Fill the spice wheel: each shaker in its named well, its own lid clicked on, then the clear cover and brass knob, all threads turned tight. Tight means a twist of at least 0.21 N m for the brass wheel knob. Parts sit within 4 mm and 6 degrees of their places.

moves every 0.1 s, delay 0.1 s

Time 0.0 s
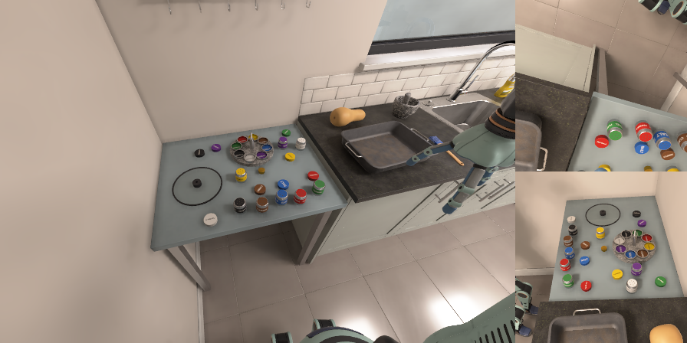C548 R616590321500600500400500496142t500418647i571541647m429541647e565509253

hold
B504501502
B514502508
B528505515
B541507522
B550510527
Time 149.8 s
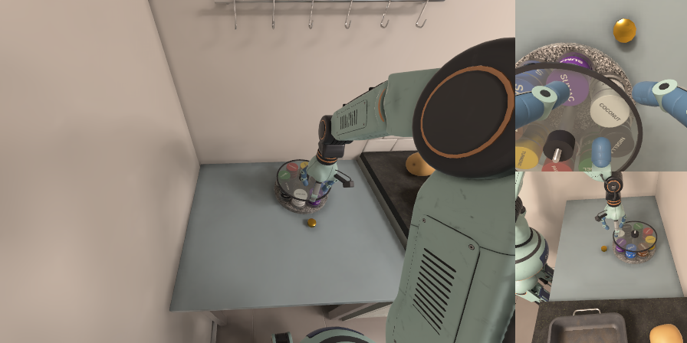C548 R553638347500600501403500475058t500463646i532519646m468519647e556519278

R503524474499483500500
R503532481499484499500
R502538487499486499500
R500532494500491500500
R500522498500495500500
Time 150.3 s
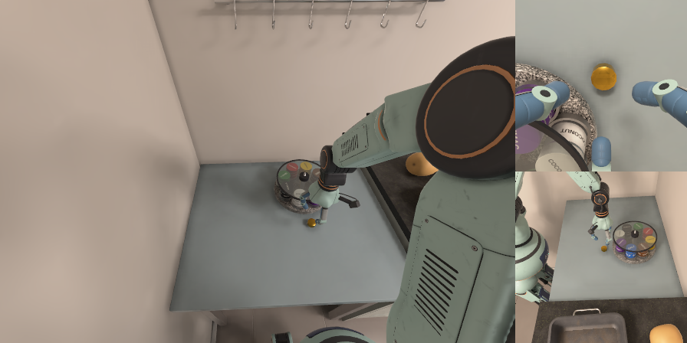C548 R555654335500600500414500449058t500463646i532519646m468519647e556522283

R500511499500497500500
R500504500
hold
hold
R499513501t500505501i496497501m505497500
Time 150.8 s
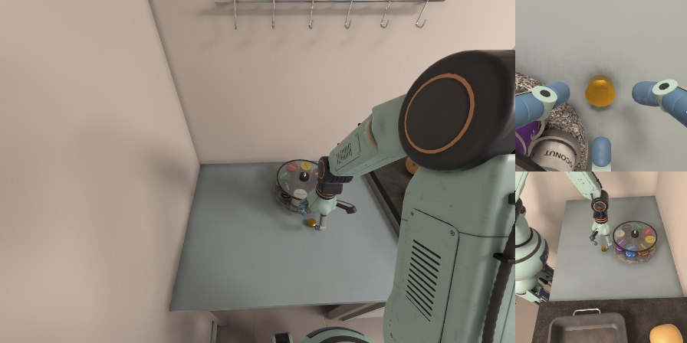C548 R555658335500600500416500445058t500463646i532519646m468519647e556524286

R499526501t500511501i490494501m511493500
R499527502t500512500i490494500m511493500
R500519501t500513500i489493500m511493500
R500510499t500505499i494496498m506497498
Rt500514494i482490491m518490491
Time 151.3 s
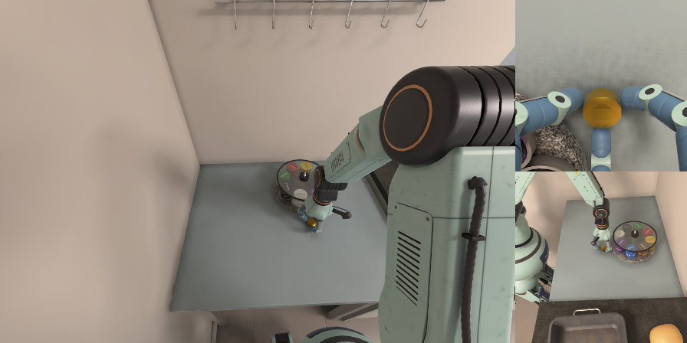C548 R555669335500600500416500445029t500478647i520511647m480511647e556530293

Rt500506498i493496497m507496497
Rt500517493i480489490m520489490
R500498500t500527485i468482477m532482477
R500490500500499500500t500530482i463479471m536480472
R500480501500498500500
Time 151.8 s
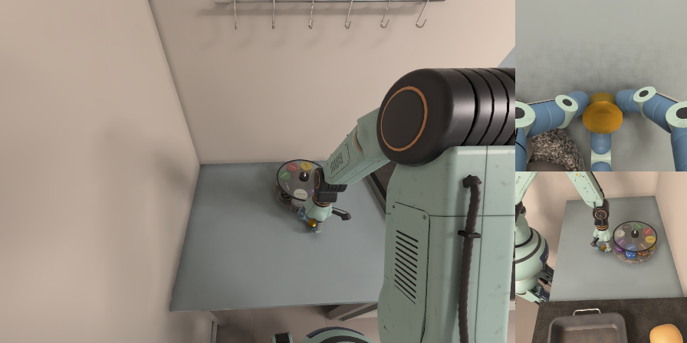C548 R555668335500600500416500445023t500481646i519511646m484509646e556529292

R500467502500495500500m534481473
R500455505500491500500
R499452512500487500500
R497454519500485500500
R496466530500485500500
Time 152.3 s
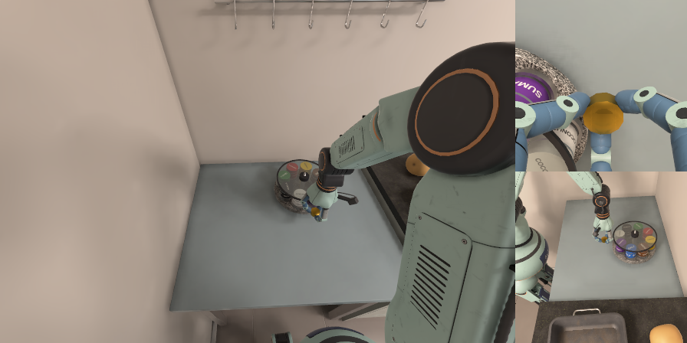C548 R554647340500600501426500432023t500482646i518511646m484509645e556520280

R495477539500485500500
R494483547500484500500
R494485550500484500500
R494488549500486500500
R494492544500489500500
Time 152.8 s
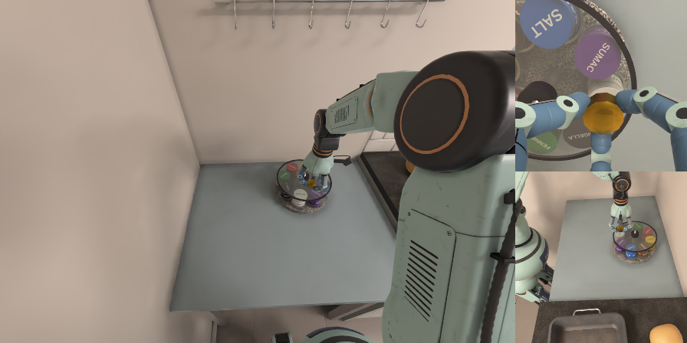C548 R551635363500600500449500414023t500482645i518511646m484509645e554528290

R496499532501493500500
R498505518501497500500
R499504508
hold
R500499500501500500500
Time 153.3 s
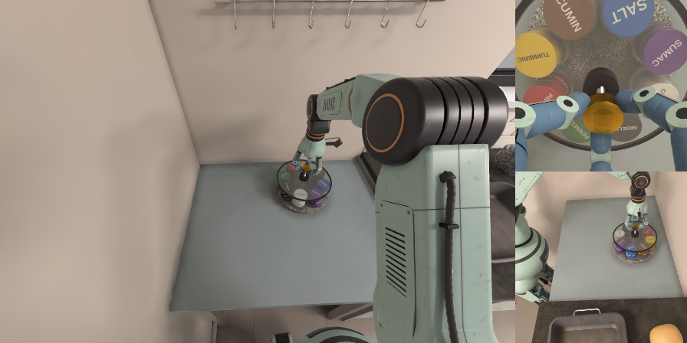C548 R549636375500600500457500410023t500482645i518511646m484509645e554534297

hold
R500501500t500526484i466480474m532483476
R501506500t500521488i471482480m527486482
R501510500t500518491i475484484m524488486
R501510501t500516492i477486486m521490488
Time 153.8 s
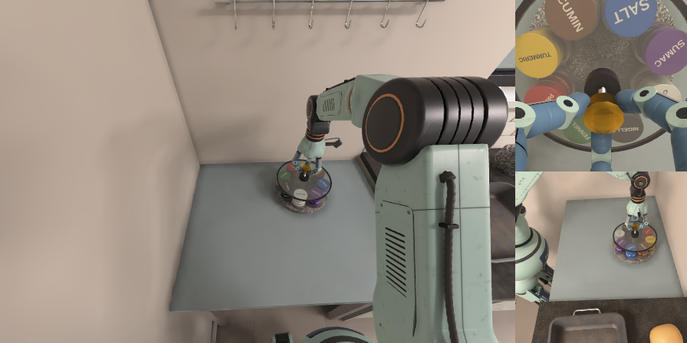C548 R550637375500600501457501410023t500481645i519510646m484510646e554534298

R500509500t500514493i479488488m519491490
R500508500t500513494i480489489m517491491
R500508500500501500500i481489490m516492491
R501504500500508500500t500512495i482490491m516492492
R501502500500517500500m515492492
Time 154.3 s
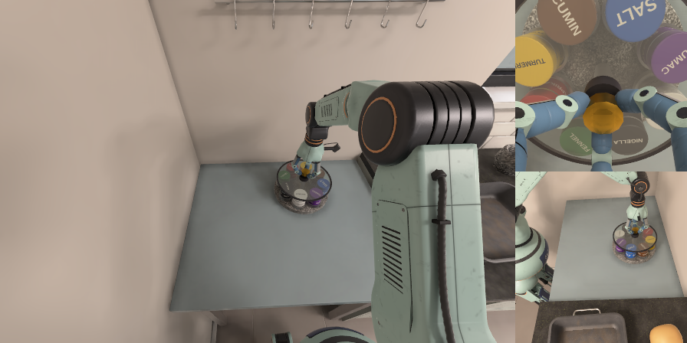C548 R549641375500600501455501410024t500481646i519510646m484510646e554536299

R501502500500533500500t501511495i483491491
R501502500500548500500i483491492m514492493
R500502500500555500500
R500502500500555500500
R500502500500556501500m514493493
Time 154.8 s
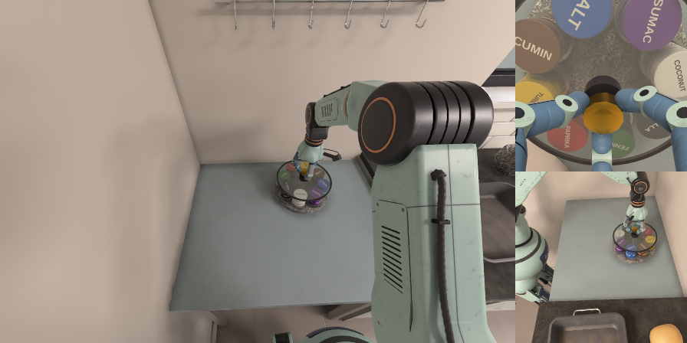C548 R550641375501600501406501466024t500481646i519510646m484510646e553536299

R500502500500555501500
R500502500500555500500t501511495i483492492
R499502500500556500500
R499502500500556501500
R499502500500555501500
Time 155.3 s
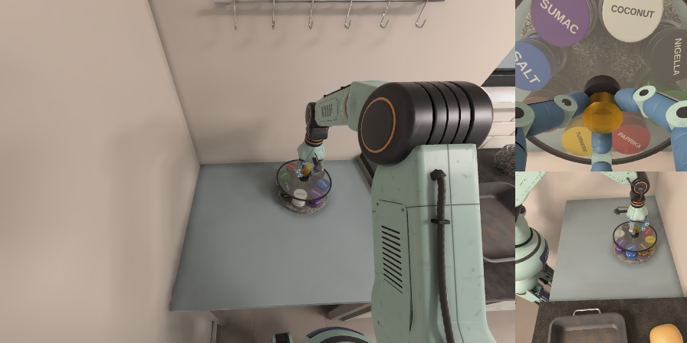C548 R550641375500600501423500564024t500480646i519510646m483510646e554536300

R499502500500556500500
R499502501500555500500
R498502501501555500500
R498502501501556500500
R499501501500556501500
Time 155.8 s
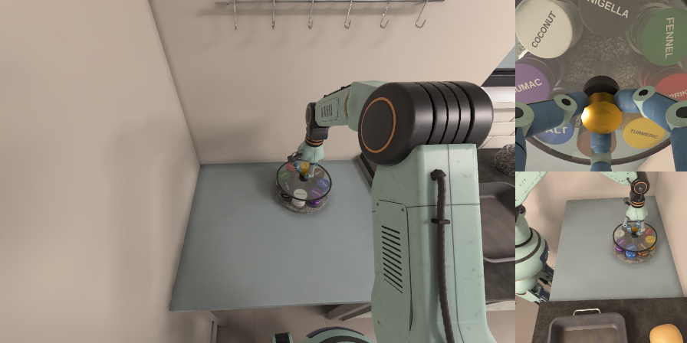C548 R550642375501600501516499599024t500480646i519510646m483510646e553536300

R499501502500555501500
R499502502501555500500
R499501502501556500500
R499501502501555500500
R500502502500556500500
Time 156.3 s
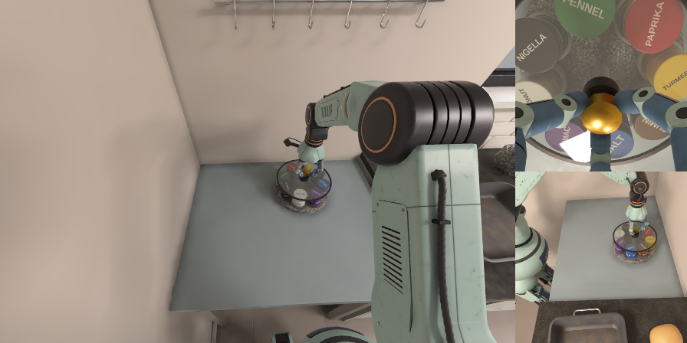C548 R550642375500600500593499536024t500480646i518510646m482509646e553536300

R500501502500555501500
R500501502501556501500
R500501502501555500500
R500501502500555500500
R501501502500556500500
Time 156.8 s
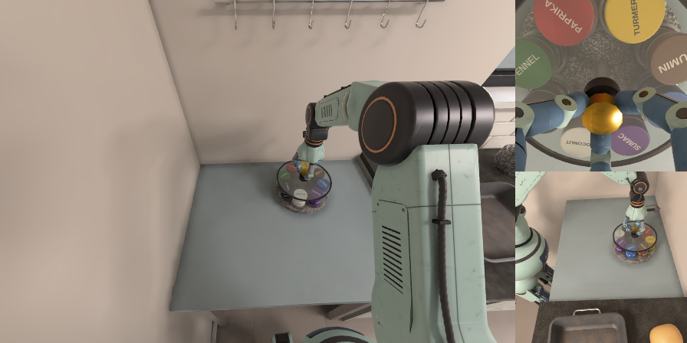C548 R549642375500600500579500438024t500480646i518511646m482510646e554536300

R501501501500552500500
R501501501500532500500
R501501501500512500500
hold
hold
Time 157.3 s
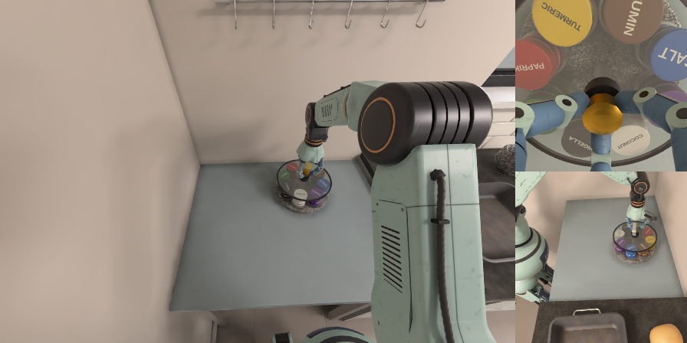C548 R550642375500600500529500404024t500480646i518511646m482510646e554536300

R501500500t501508497i488493494m511495495
R501499500t500503499i496498499m504498499
R501499500500499500500t500499500i501501500m499501500
R501499500500498500500t500497500i502502500m497502500
R501499500500492500500t500495500i504502500m496502500
R501500500500483500500t500494500i505502500m495503500
R500500500500467500500i503501500
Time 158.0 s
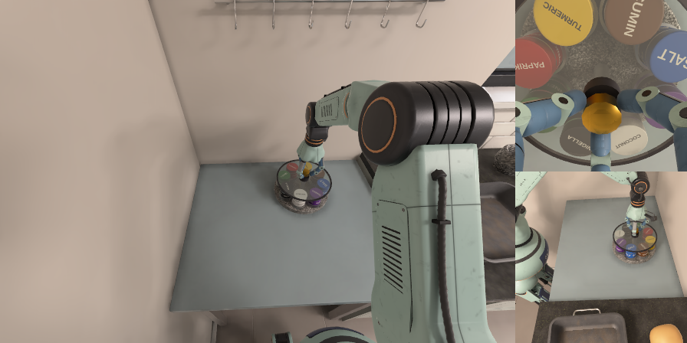C548 R550641375500600500538500408033t500476646i522513646m478512647e554536299

R500500500500454500500m498502500
R500500500500448500500
R500500500500448500500
R500500500500447500500
R500500500500446500500
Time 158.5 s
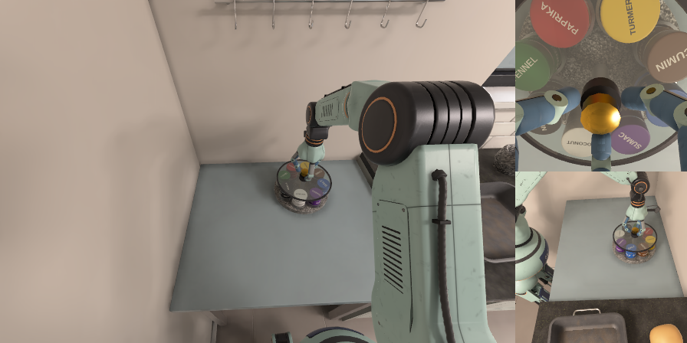C548 R550641375500600500596500471039t500472646i524514646m476514647e554536299

R500500500500447500500
R500500500500447500500
R500500500500447500500
R500500500500448500500
R500500500500447500500
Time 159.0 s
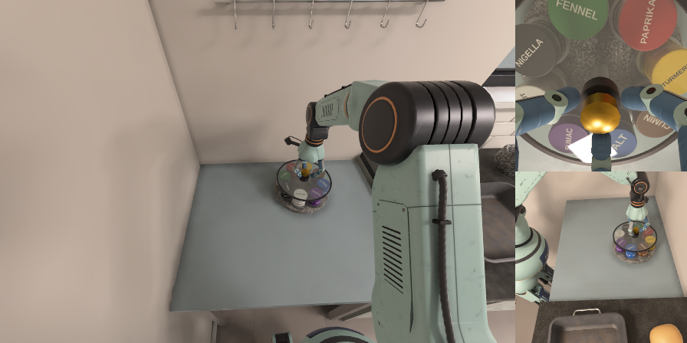C548 R550641375500600500575500566039t500472646i524514646m476514647e554536299

R500500500500447500500
R500500500500447500500
R500500500500447499500
R500500500500447499500
R500500500500446500500
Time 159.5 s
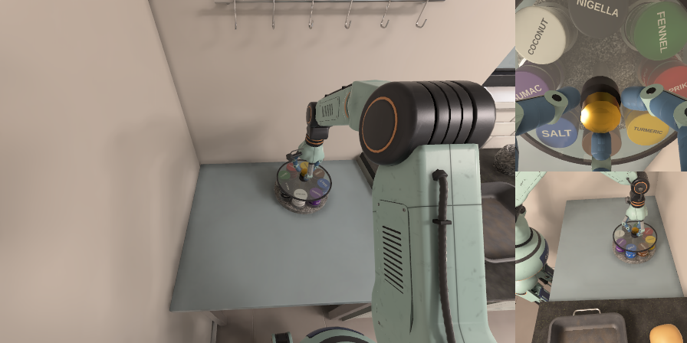C548 R550641375500600500485500599039t500472646i524514646m476514647e554535299

R500500500499447500500
R500500500500447500500
R500500500500448500500
R500500500500447500500
R500500500500447500500
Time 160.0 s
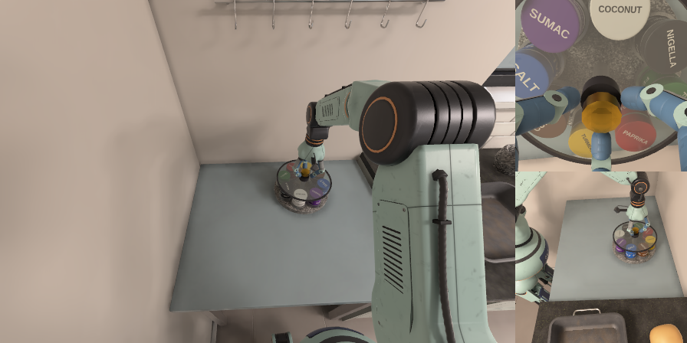C548 R550641375500600500408500540039t500472646i524514646m476514647e554536299

R500500500500446500500
R500500500500447499500
R500500500500448499500
R500500500500446500500
R500500500500446500500
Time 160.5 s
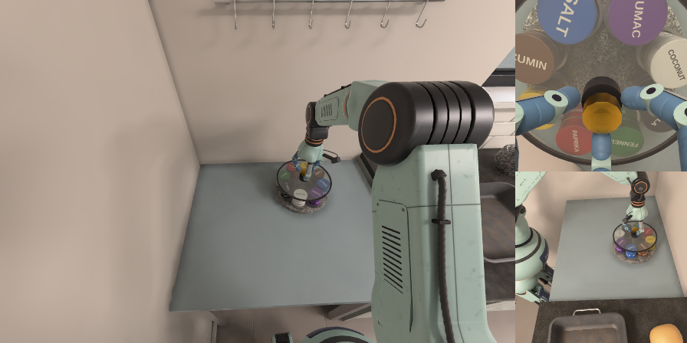C548 R550641375500600500418500443039t500472646i524514646m476514647e554536299

R500500500500447500500
R500500500500451500500
R500500500500469500500
hold
hold
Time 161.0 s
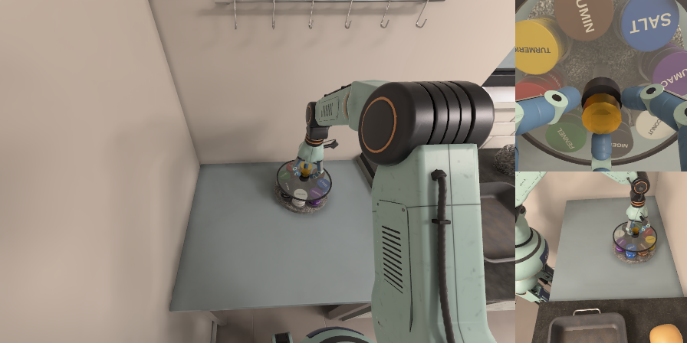C548 R550641375500600500481500402039t500472646i524514646m476514647e554536299

hold
R500501500t500504500i496498500m504497500
hold
Rt500504500i496498500m504497500
R500500500500501500500t500504500i496498500m504498500
Rt500504500i496498500m504498500
